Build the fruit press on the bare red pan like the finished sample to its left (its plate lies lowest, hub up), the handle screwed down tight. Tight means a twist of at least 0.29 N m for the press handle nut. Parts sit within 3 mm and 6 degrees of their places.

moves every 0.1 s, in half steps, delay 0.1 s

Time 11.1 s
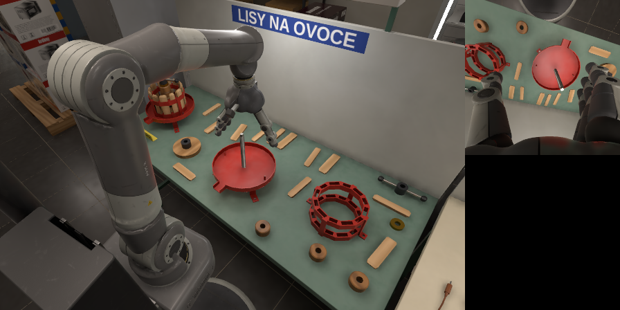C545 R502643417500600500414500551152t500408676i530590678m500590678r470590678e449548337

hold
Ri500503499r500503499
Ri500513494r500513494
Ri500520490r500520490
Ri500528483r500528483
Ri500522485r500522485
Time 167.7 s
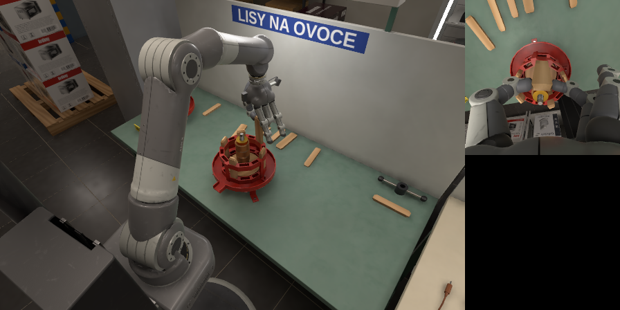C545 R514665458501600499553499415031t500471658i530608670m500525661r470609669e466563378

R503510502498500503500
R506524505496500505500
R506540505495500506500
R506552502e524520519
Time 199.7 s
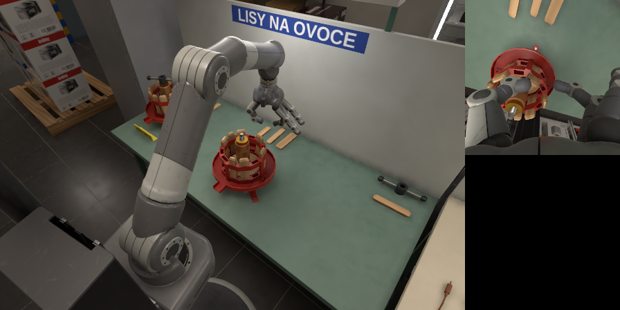C545 R525675465501600500591499459039t500468658i530624657m500530660r470624657e479571381

R535600553501524498500
R533600554501524498500
R533600554503524500500
R532600553503522500500
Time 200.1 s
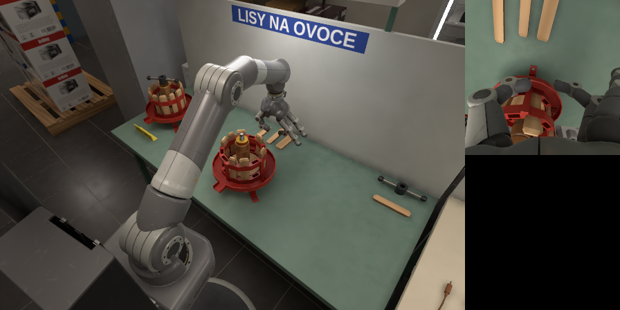C545 R532694476501600499584499445039t500468658i530624657m500530660r470625657e486588396

R533596552501522498500
R528588548503520500500
R521566535503514500500
R515542520501510498500
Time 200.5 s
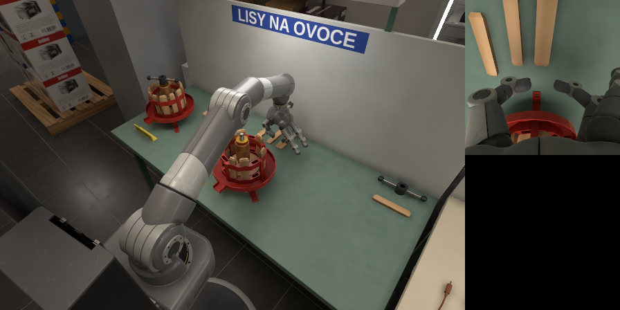C545 R539716488500600499572500431039t500468658i530624657m500530660r470625657e491612407

R507518511
hold
hold
R500500500
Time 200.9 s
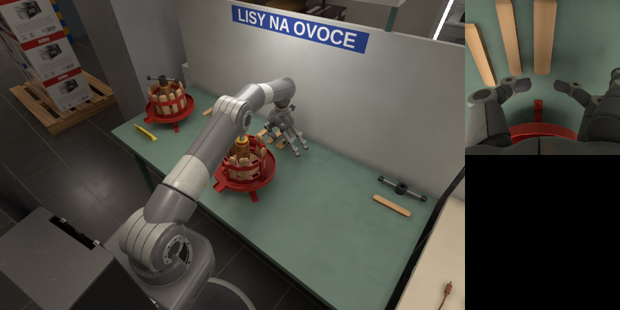C545 R540720490500600499570499429039t500468658i530624657m500530660r470625657e492620409

R502502501
R502514501
R502526501502500501500
R500534500
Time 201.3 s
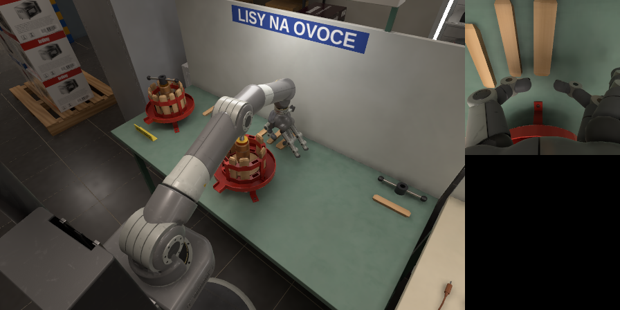C545 R540722490500600500570500429039t500468658i530624657m500530660r470625657e492621410

R500532500
R500528500
R500520500
hold
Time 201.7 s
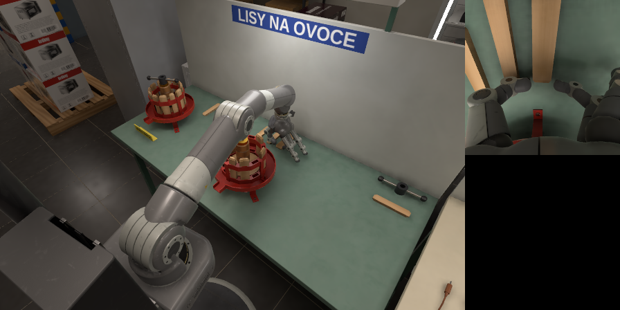C545 R541728490500600500570500429039t500468658i530624657m500530660r470625657e493625410

R500502500
hold
hold
Rt500505500m500496500
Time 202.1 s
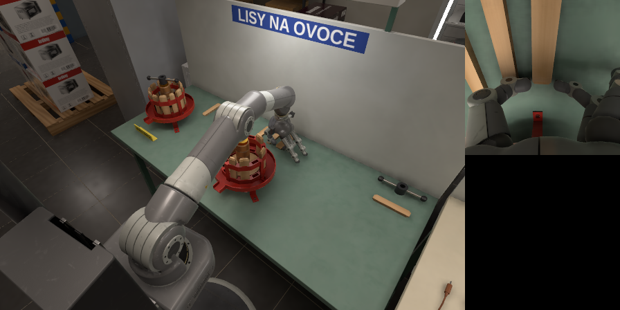C545 R541729490500600500570500429039t500468658i530624657m500530660r470625657e493626410

Rm500495500
Rt500505500
Rt500503500m500495500
Rt500503500m500495500
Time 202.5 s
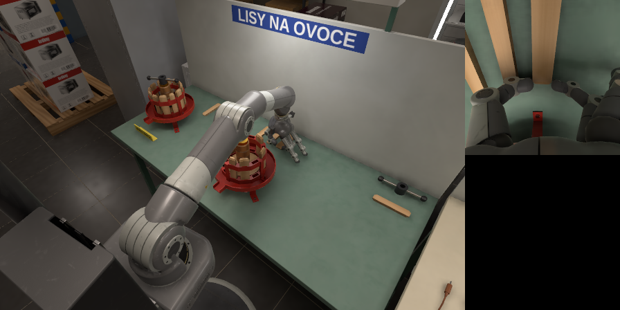C545 R541729490500600500570500429030t500472658i530624657m500526660r470625657e493626410

Rm500495500
Rt500499499i500500501m500499499
Rt500500498i500496504m500497498r500494505
R500500497i500493506r500493506
R497500490t500503499i500493506m500496499r500493506e506484492
